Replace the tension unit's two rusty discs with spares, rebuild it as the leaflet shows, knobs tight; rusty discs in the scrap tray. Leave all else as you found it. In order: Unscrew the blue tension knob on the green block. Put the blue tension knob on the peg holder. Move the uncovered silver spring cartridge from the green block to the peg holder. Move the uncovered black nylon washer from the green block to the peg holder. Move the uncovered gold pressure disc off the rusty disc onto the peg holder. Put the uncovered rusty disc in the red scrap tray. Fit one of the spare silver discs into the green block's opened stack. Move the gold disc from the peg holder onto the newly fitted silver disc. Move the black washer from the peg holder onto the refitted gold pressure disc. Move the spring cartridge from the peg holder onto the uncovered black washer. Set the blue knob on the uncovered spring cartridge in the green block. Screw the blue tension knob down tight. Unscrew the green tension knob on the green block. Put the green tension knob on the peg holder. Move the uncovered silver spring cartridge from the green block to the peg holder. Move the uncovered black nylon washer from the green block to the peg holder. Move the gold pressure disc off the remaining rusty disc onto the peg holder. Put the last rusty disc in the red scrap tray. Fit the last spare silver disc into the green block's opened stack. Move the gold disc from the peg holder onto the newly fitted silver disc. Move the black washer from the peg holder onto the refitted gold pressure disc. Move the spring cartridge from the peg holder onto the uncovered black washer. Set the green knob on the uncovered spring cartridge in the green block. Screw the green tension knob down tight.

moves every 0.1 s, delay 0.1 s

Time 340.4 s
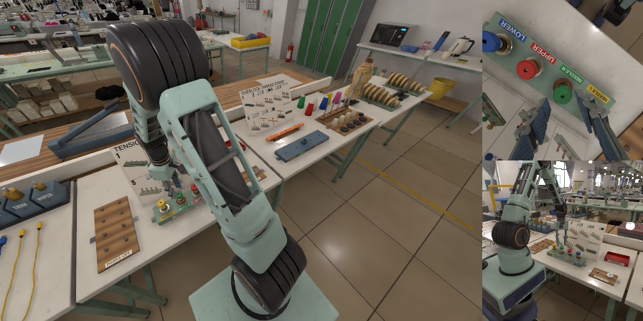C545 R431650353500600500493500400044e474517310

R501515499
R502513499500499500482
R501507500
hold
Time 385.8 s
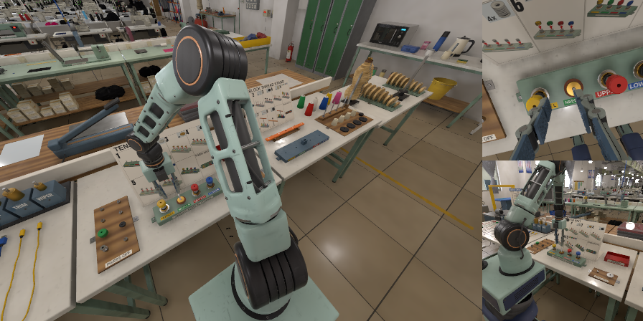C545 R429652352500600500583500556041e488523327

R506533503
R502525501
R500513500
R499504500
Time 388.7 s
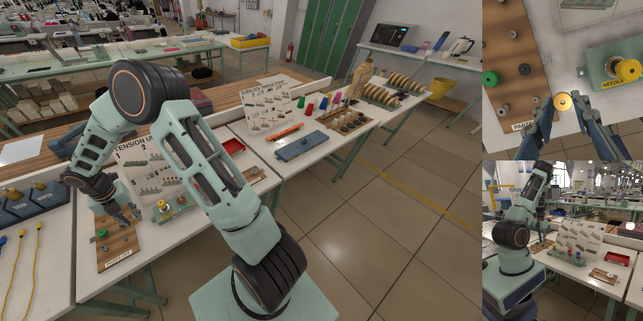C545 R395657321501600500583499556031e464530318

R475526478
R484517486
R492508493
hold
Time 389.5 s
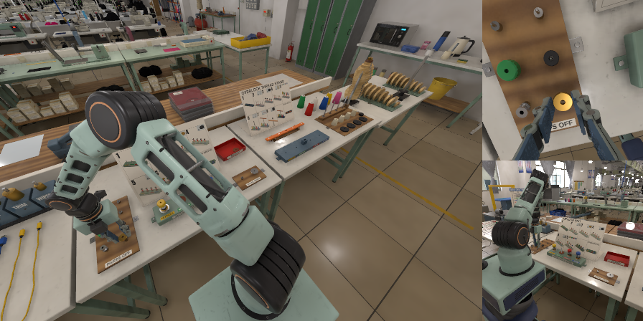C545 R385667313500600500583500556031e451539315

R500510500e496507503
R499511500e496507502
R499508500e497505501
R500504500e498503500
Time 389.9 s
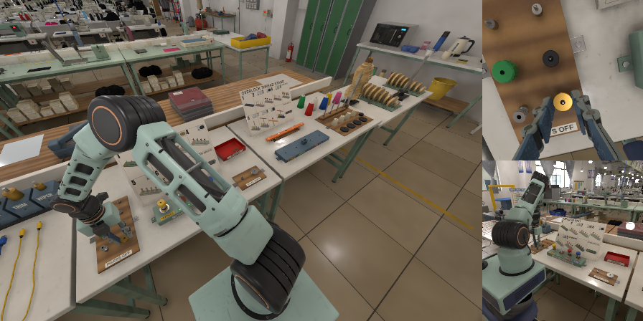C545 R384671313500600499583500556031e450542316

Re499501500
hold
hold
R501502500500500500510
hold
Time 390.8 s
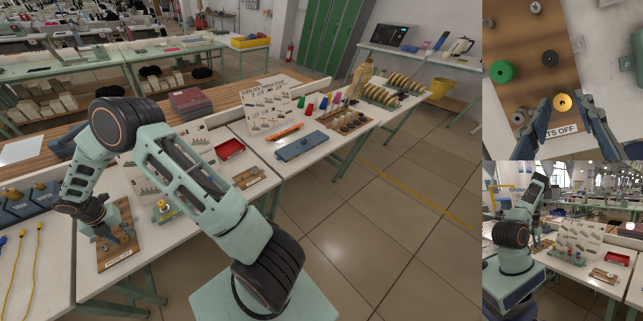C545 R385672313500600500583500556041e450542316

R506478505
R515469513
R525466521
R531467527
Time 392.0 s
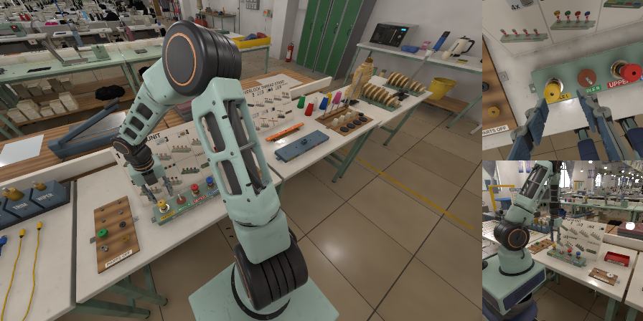C545 R423646346500600500583501556051e486520322

R523528520
R512536511e495517518
R504538504e489519517
R500530500e488515511
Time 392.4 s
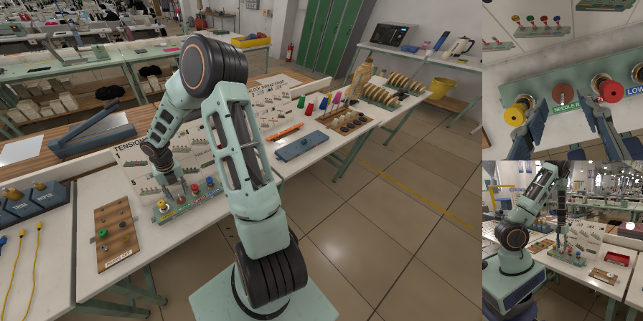C545 R432662353500600499583501556051e487527331

R499520499501500500500e491510506
R499508500
R500502500
hold
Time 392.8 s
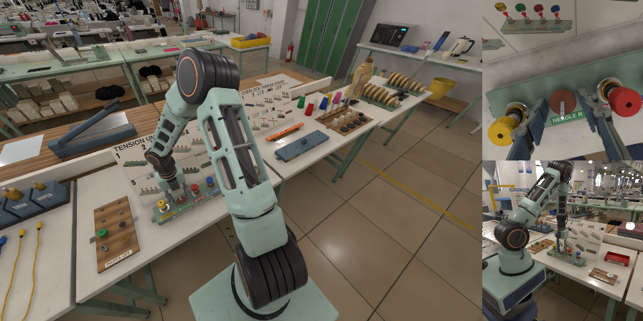C545 R431667353500600500583500556051e485529333

hold
R500500500500500500487
hold
hold
hold
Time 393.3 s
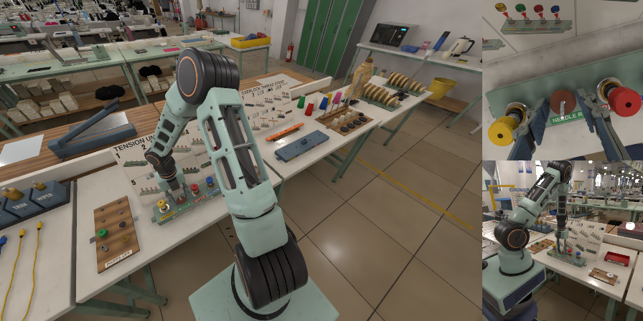C545 R432667353500600500583500556041e485529333

hold
hold
R500494500
R500483500
R500473500
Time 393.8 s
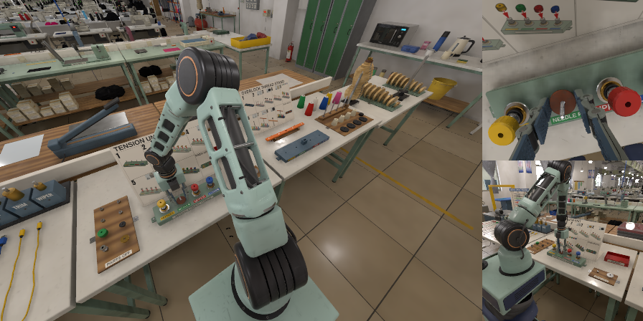C545 R432665353500600500583500556041e486527331

R500466500500499500500
R502467500
R505472503500499500500
R514480509
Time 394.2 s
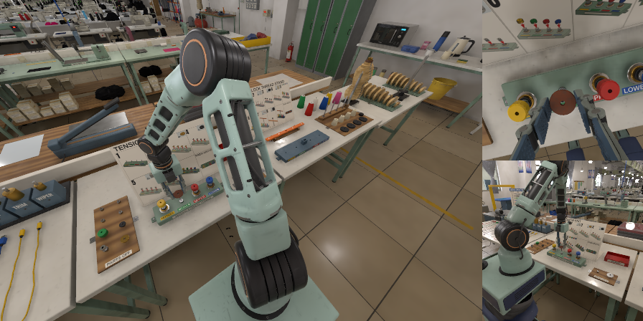C545 R432652353500600500582500557041e490522327

R525487517500499500500
R535491524
R542494530500499500500e528498504
R544498533e528501507
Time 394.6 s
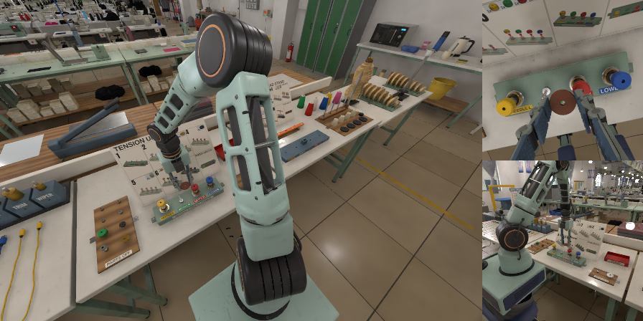C545 R444645362499600500581500558041e502518325

R543501535500499500500e524503508
R542502537501499500500e522506510
R540504539501499500500e521509512
R538507541e519514515
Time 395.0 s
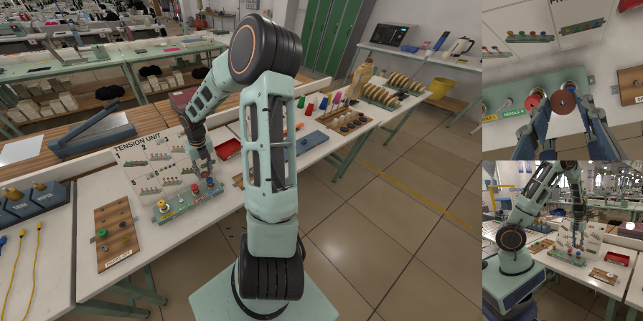C545 R461645376499600500581501559041e510519328

R535510543501499499500e517518519
R530512545
R526514547501499500500
R521516549
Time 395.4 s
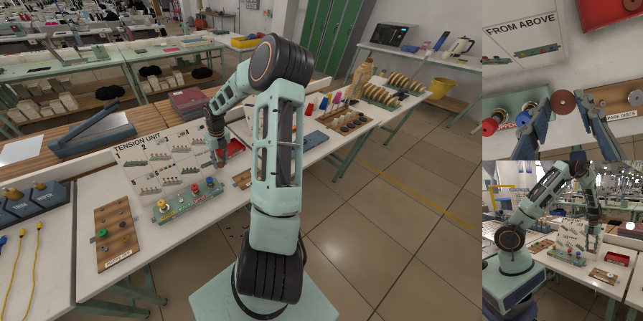C545 R477650397499600501579500561041e519530339

R516517551502499500500
R508517551502499500500
R501518552
R495517550501499500500
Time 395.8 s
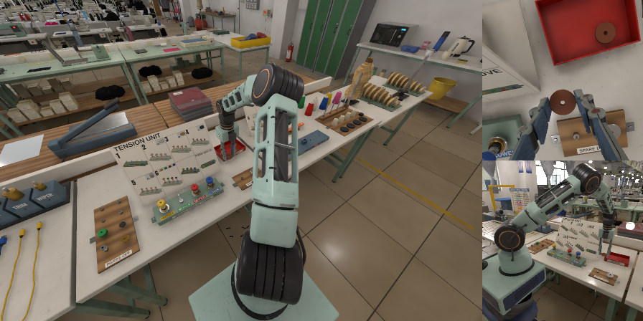C545 R483657417498600501579501562041e520543348

R490516545502499500500
R489513535502499500500
R490509524
R493504513
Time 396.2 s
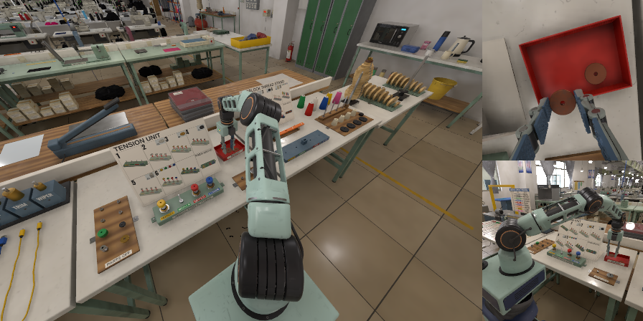C545 R480665437498600501578501563041e510567359

R496501505
hold
hold
hold
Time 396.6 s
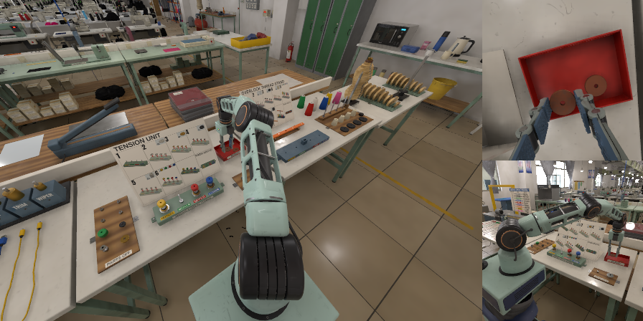C545 R479665439498600502578500563041e509568359

R500505501
R499512501
R499517501
R499517501
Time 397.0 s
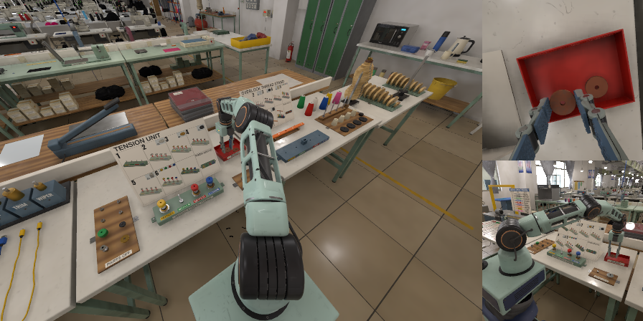C545 R478668439498600502578500563041e509570360

R499515501
R499510501
R500505500
hold
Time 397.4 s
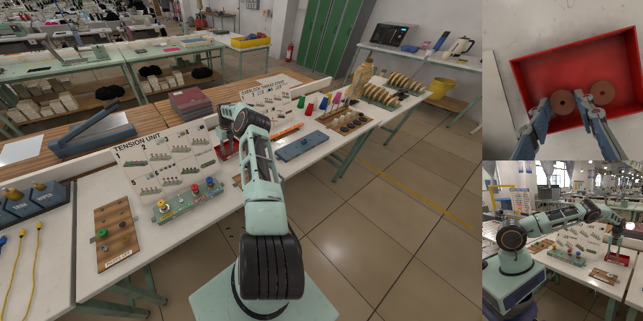C545 R478675440498600502578500563041e508574360

hold
hold
R500500500500500500507
hold
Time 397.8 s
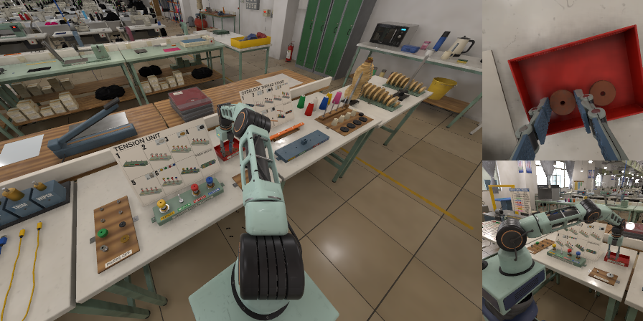C545 R478675440498600503578500563042e508574360

hold
hold
R499498500
R499489500
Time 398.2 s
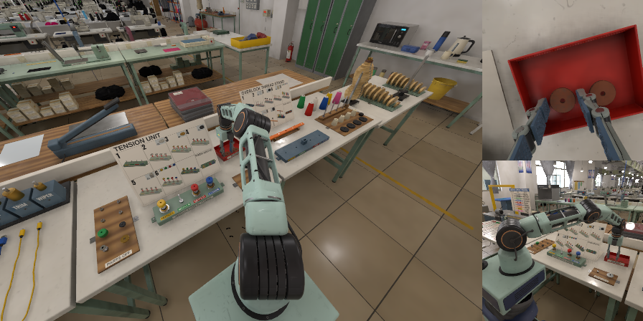C545 R478674440498600502578500563048e508574360

R500479500
R501474499500501500500
R503475497500502500500e508483496
R511478489
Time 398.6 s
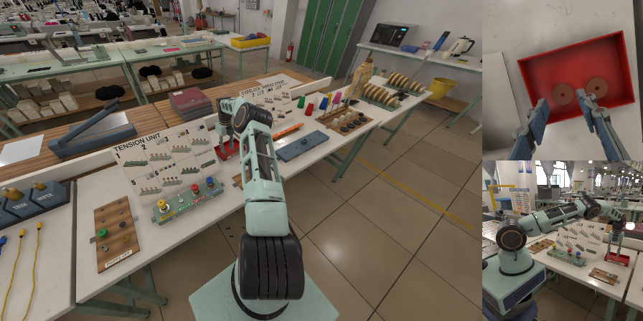C545 R479664439498600503579500562048e510567359

R523481479499502500500
R533488469499502500500
R539497463499502500516
R541503461498502499500
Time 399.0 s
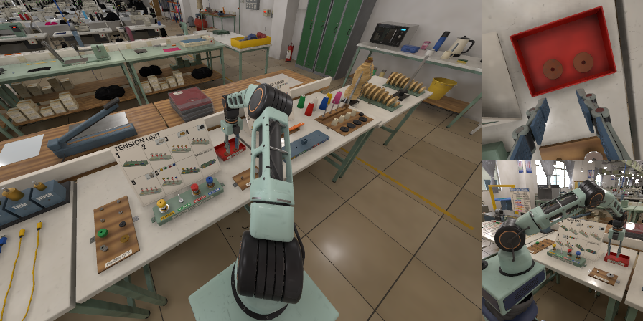C545 R489659429498600503580499560048e519554354

R541504461
R539506462498501499500e528478481
R540510462498502499500
R534519467498502500500
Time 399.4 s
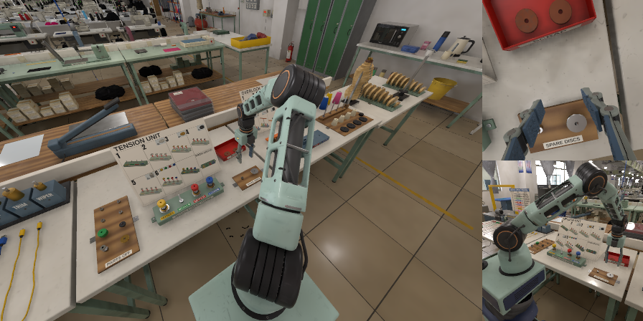C545 R509662410500600502582499558064e534539343

R528527473
R517524484499501499500
R508517493
R502509498499501500500
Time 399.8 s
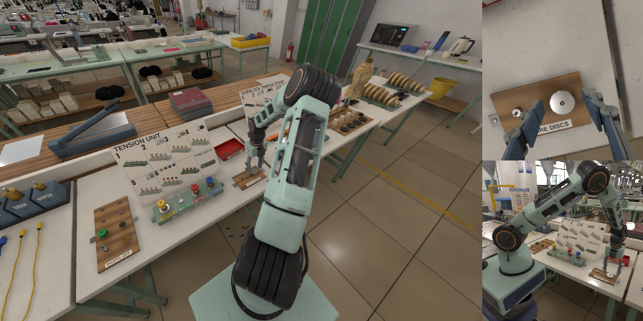C545 R517672402500600501583499556064e538540342

hold
R500499500
hold
hold
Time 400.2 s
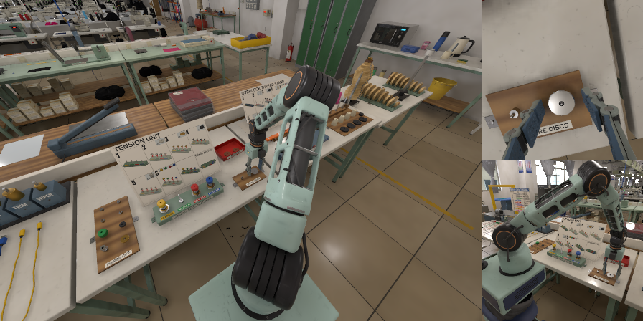C545 R518672402500600500583500556064e538540343

hold
hold
R499500499500500500474
hold
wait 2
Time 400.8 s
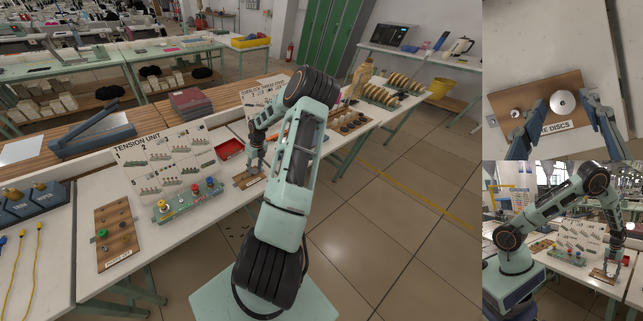C545 R517672402500600500583500556050e538540343

hold
hold
R500499500
R500489500
R499478499
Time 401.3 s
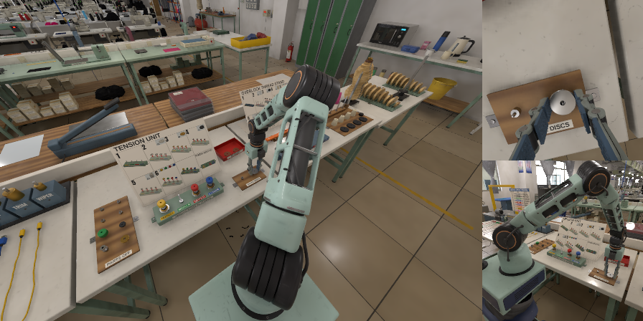C545 R517672402500600500583500556041e538540343

R493473495
R484473491
R472475485
R462477479
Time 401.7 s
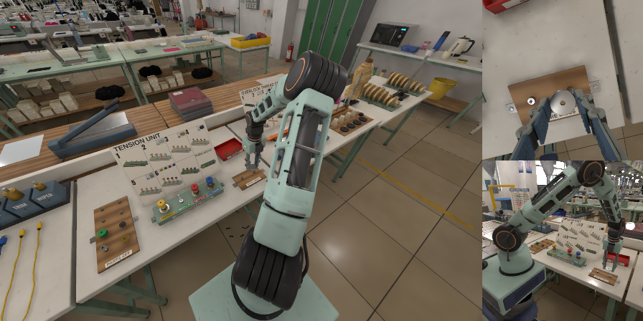C545 R510659398500600500583500556041e534530336

R456480476e481481487
R454483475
R453485474
R452486473
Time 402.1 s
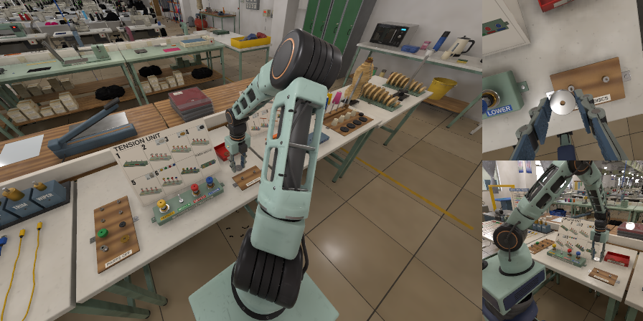C545 R490651387500600500583499556041e524522330

R453488473
R452490473
R452492474e480495494
R451494473
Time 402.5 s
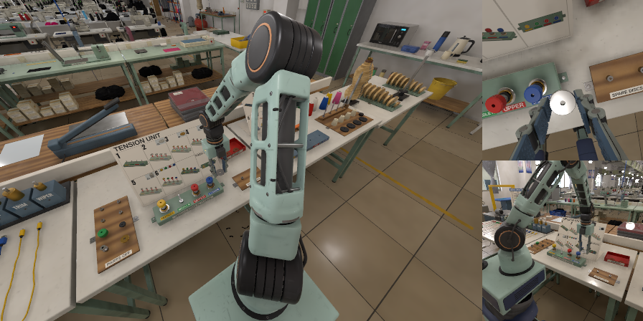C545 R470646375501600500583499556041e514518326

R451496473
R450498473
R450503472
R453508473
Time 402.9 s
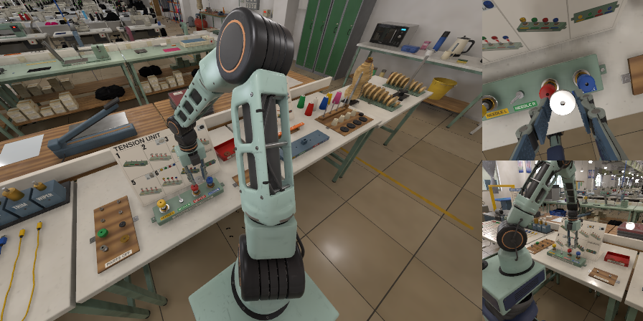C545 R448646362501600500583499556041e502517324

R458513477
R465517481e478511509
R476516487e485510508
R487512492
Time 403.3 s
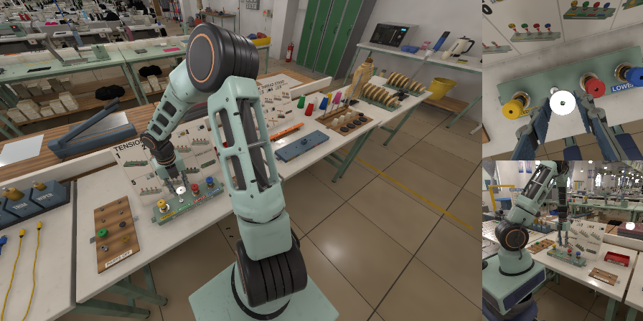C545 R434652354501600500583499556041e493521326

R495506496
R499502499500500501500
R500500500
hold
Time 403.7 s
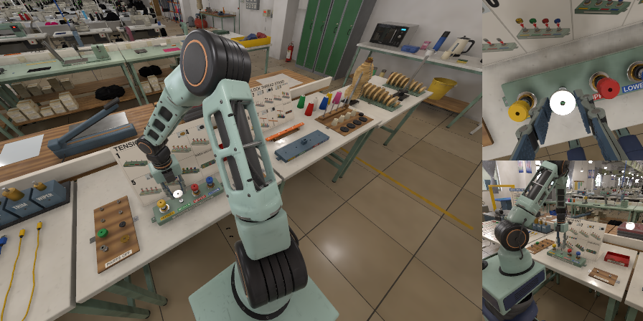C545 R431654353500600500583500556041e490523328

R500501501
R500508501
R500516501
R500523500
R500525500
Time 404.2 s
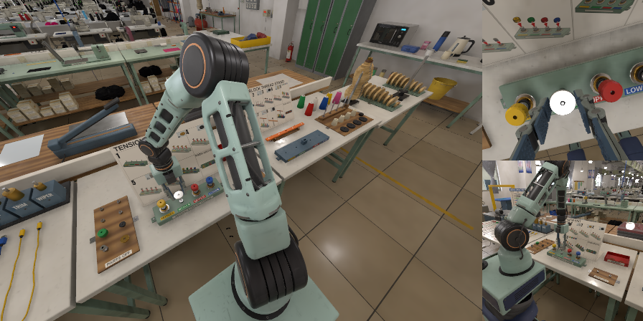C545 R431659353500600500583500556041e487526330

R500521500
R500515500
R501508500
R500502500
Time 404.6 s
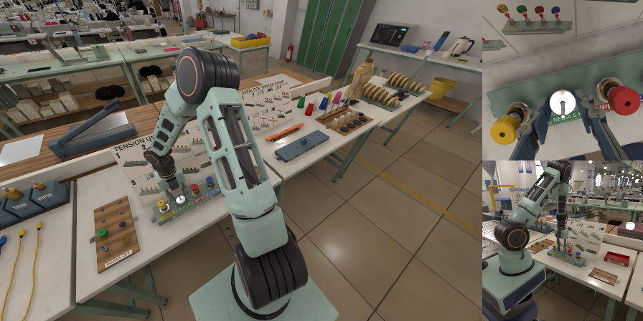C545 R431667353500600500583500556041e484529333

hold
hold
R500500500
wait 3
R500500500500500500510
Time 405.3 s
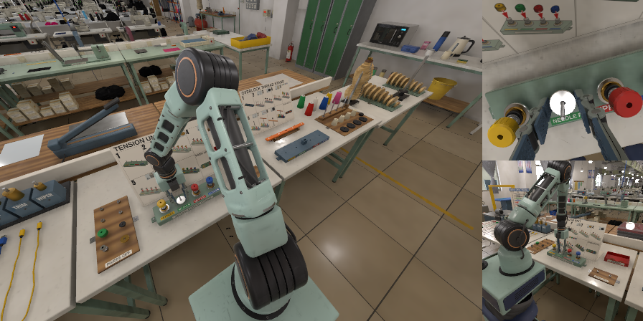C545 R431667353500600500583500556041e484529333

hold
hold
hold
R500496500
